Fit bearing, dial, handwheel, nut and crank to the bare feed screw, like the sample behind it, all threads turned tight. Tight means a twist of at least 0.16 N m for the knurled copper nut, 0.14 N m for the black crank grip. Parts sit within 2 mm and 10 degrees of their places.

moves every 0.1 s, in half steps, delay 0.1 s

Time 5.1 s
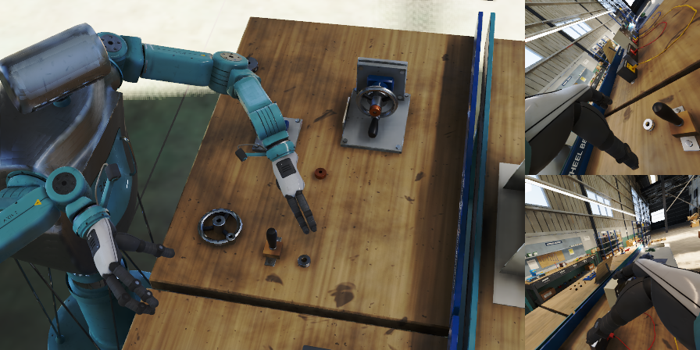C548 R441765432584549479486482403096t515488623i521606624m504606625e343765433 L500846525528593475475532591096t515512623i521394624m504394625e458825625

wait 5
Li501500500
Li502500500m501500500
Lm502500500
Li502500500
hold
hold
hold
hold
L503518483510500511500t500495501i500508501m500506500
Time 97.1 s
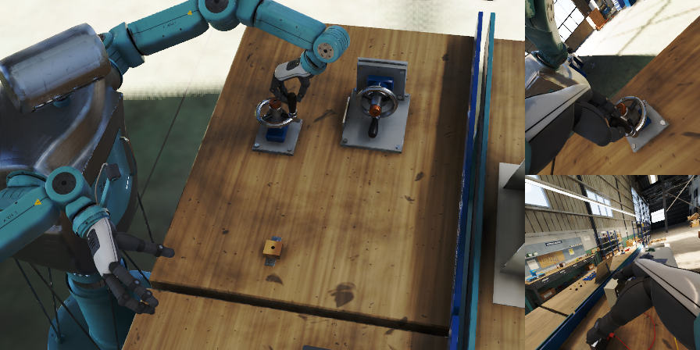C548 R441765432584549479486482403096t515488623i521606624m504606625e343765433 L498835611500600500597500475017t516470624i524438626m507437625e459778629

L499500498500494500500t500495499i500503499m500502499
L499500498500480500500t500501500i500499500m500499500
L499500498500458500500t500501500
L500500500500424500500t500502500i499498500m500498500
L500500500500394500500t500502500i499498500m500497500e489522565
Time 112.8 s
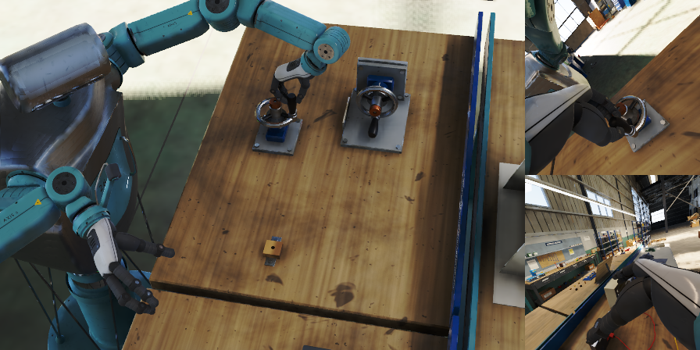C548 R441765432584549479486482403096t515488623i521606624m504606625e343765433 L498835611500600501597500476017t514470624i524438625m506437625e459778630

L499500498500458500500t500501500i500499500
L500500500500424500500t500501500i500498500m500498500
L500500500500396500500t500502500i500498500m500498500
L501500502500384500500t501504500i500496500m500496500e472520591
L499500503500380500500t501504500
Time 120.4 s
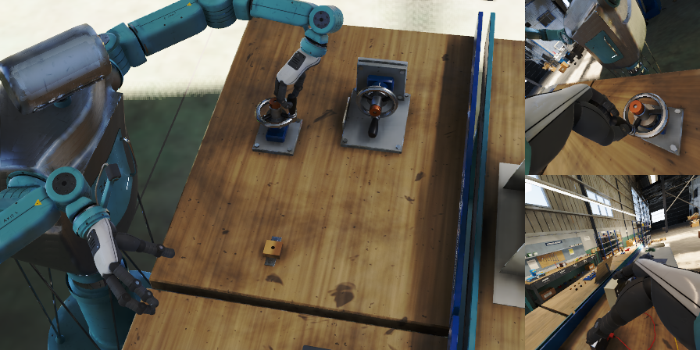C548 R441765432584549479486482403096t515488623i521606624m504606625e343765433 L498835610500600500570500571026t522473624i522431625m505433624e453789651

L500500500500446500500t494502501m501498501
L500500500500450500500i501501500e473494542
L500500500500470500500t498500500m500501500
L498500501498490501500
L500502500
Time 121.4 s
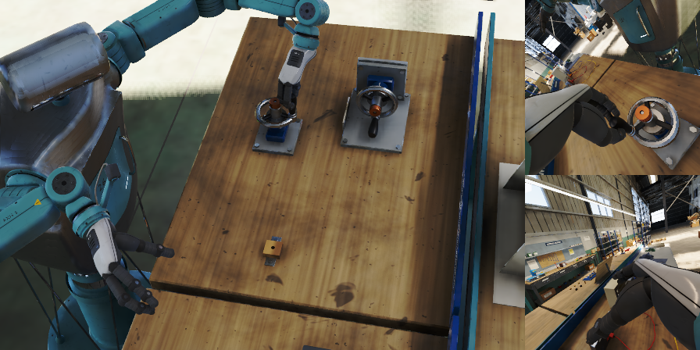C548 R441765432584549479486482403096t515488623i521606624m504606625e343765433 L498835610500600500544500590021t515471624i524435625m506435625e448789660

L500500500500504500500t500501500i500504500m500505500
Lt500498499i500501500m500501499
L500500500500510500500t501485495i499506498m500506497
L501500502500528500500t503472490i498511496m499511494
L500500500500552500500t504467486i498515494m499515493
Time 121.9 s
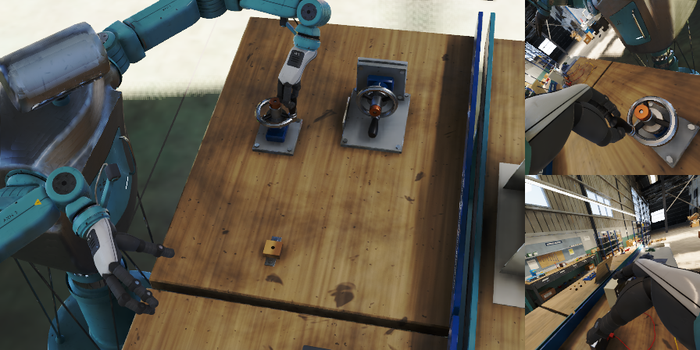C548 R441765432584549479486482403096t515488623i521606624m504606625e343765433 L498835611500600500553500585016t516469624i524437625m506438625e450789657

L499500498500572500500t503469487
L497500499500580500500t501470487i498516494m500515493
L496498502501574502500t497470487m500513494e526496439
L496498502503558501500t494470487i497517494
L495498504503532501500t491471487m501510495
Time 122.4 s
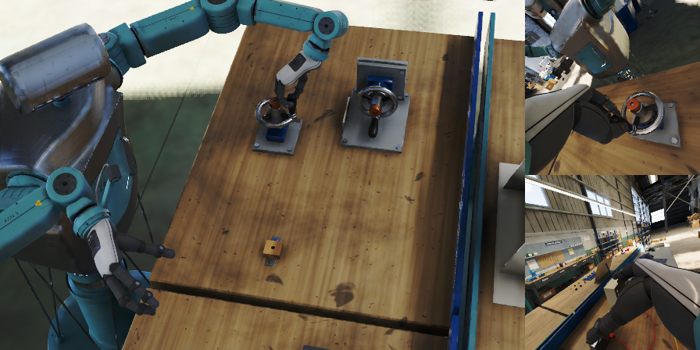C548 R441766432584550479486482403096t515488623i521606624m504606625e343766433 L498835610500600500592500539012t526466623i524436625m504442624e458789641

Lt488472487i497518494
hold
Lt486472487
Lt493481493i499512496m501506497
Lt497496499i500503499m500501499
L496498506502500499500t500501500i500499500m500499500
Lt499501500i499498500m500498500
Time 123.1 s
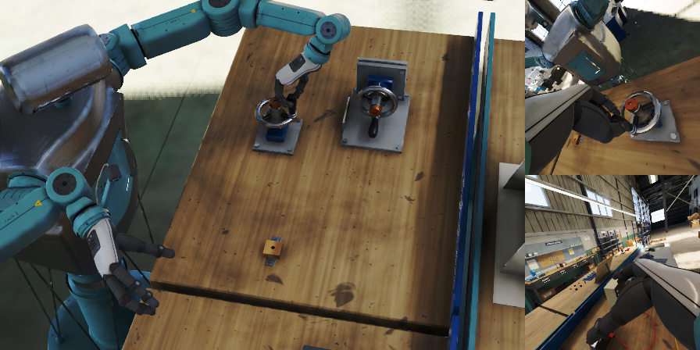C548 R441765432584549479486482403096t515488623i521606624m504606625e343766433 L498835610500600500593500536014t527467624i524434625m504442624e458789641

L496498506503492501500t499502500i499498500m500497500
L496500506501476502500t499502500i500498500m500497500
L498500505500452500500t497506500i500495500m500492500
L500500504500424500500t493506500i500497500m501491500e469496566
L501500502500404500500t492505501i500499500m502491501
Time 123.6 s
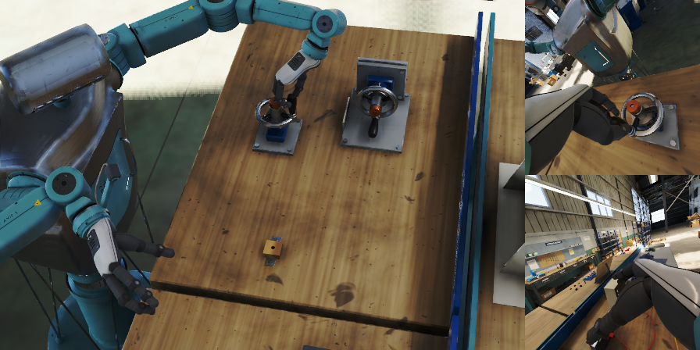C548 R441765432584549479486482403096t515488623i521606624m504606625e343766433 L498835611500600501577500564027t524473624i523430625m504433624e455789649

L500500500500396500500t493502501i500501500m502497501
L500500500500394500500t495501501e433502592
L500498500499394498500
L501498502497406499500t498500500
L501498506496444500500
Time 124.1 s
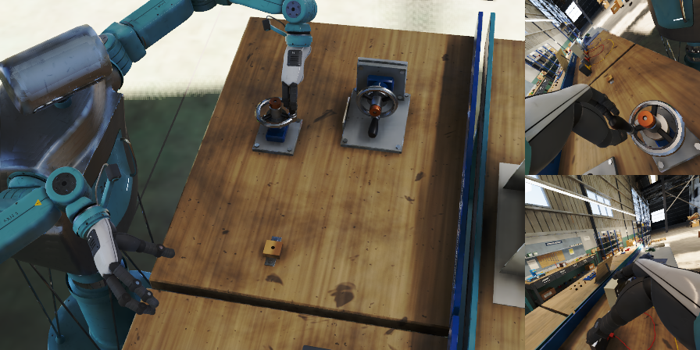C548 R441765432584549479486482403096t515488623i521606624m504606625e343766433 L498835611500600501497499600030t516476625i523430625m506430625e440789670

L501500511e485496514
L503500512
L502500514
L502502513
L502500508i500503500
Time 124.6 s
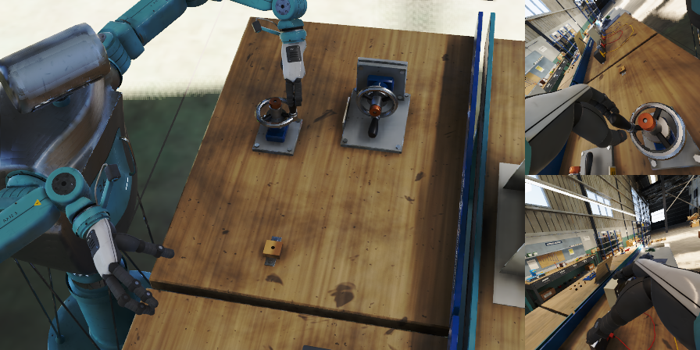C548 R441765432584549479486482403096t515488623i521606624m504606625e343765433 L498835614499600500488500599031t515475625i524429626m506430625e437789672

hold
Li500503500
Li500503499
hold
hold
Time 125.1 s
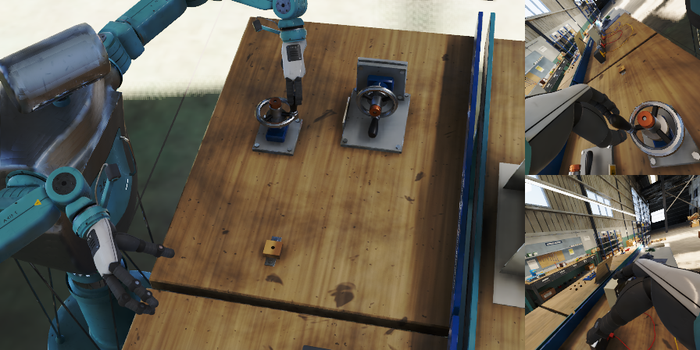C548 R441765432584549479486482403096t515488623i521606624m504606625e343765433 L498835614499600500488500599030t515475625i524431625m506430625e437789672

Li500502499
hold
hold
hold
Li500501500
hold
Li499500501
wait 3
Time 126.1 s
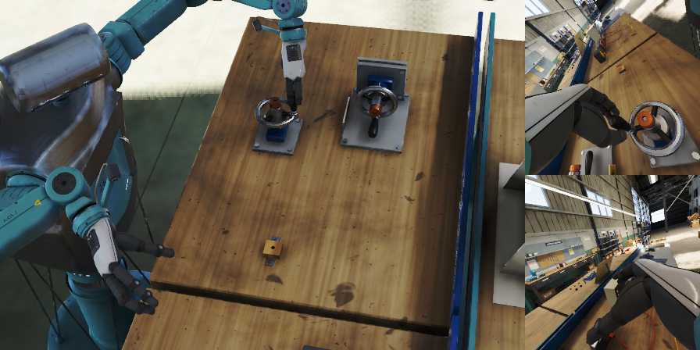C548 R441765432584549479486482403096t515488623i521606624m504606625e343765433 L498835614500600500488500599030t515475625i523431626m506430625e437789672

L501502502
hold
L502500504i500500499
hold
Li501500499
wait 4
Li499500501
hold
hold
Li500501500
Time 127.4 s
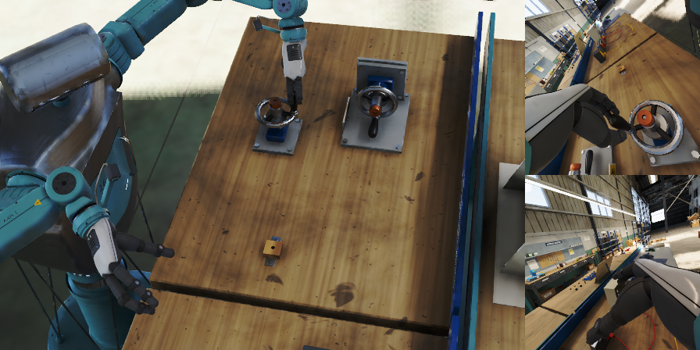C548 R441765432584549479486482403096t515488623i521606624m504606625e343765433 L499835614499600500488500599030t515475625i524430626m506430625e437789672

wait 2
L500498500t500505500i500495500m500496500
L498490501500498500500t500511500i500488499m500490500
L498468501t500516500i500484500m500485500
L494446501498492496500t500516500i500485500m500485500
L476424500493474486500
L457414503488456475500
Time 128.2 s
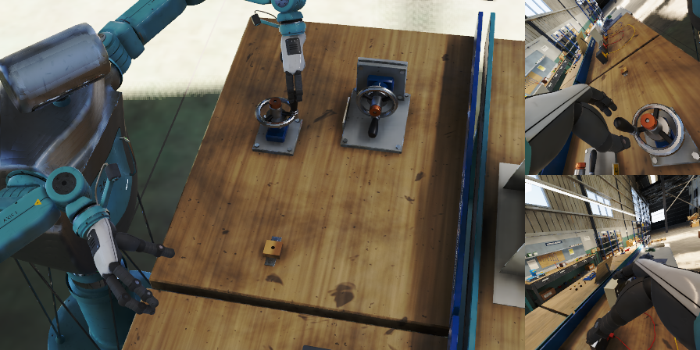C548 R441765432584549479486482403096t515488623i521606624m504606625e343765433 L498827614502600499483501599064t515492625i524413626m506414626e433788675

L444422502486444467500
L443440501487440464500
L450456497490450469500
L463466496493462477500
L477480498498474486500
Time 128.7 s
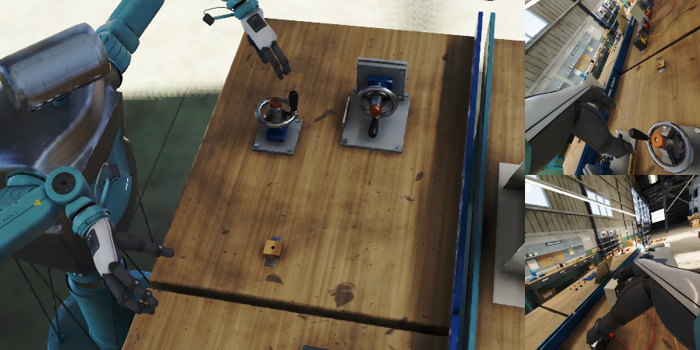C548 R441765432584549479486482403096t515488623i521606624m504606625e343765433 L486810615532595497444522580070t515496625i524411626m506411626e413794687

L487490500498486492500
L493496499500494496500
hold
hold
hold
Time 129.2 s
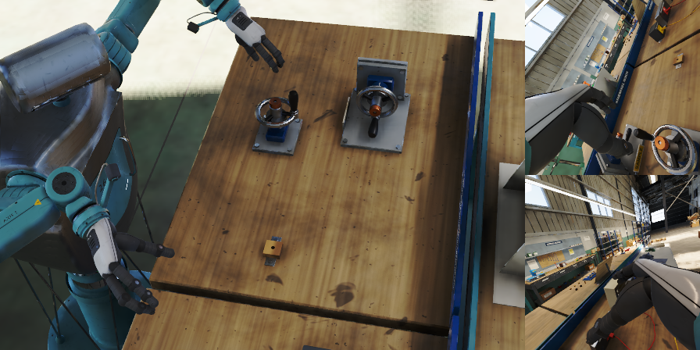C548 R441765432584549479486482403096t515488623i521606624m504606625e343765433 L483808615538593500438526574070t515496625i524411626m506411626e411795687

hold
hold
hold
hold
hold
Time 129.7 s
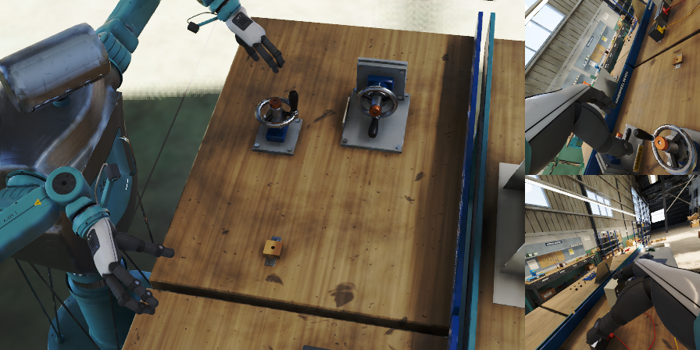C548 R441765432584549479486482403096t515488623i521606624m504606625e343765433 L483808615538593500438526574070t515496625i524411626m506411626e411795687

hold
hold
hold
hold
hold
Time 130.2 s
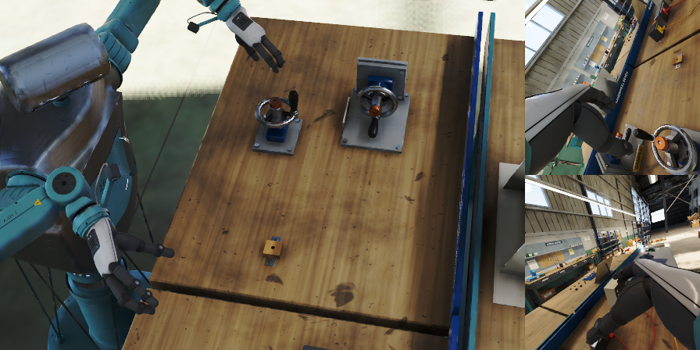C548 R441765432584549479486482403096t515488623i521606624m504606625e343765433 L483808615538593500438526574070t515496625i524411626m506411626e411795687

done
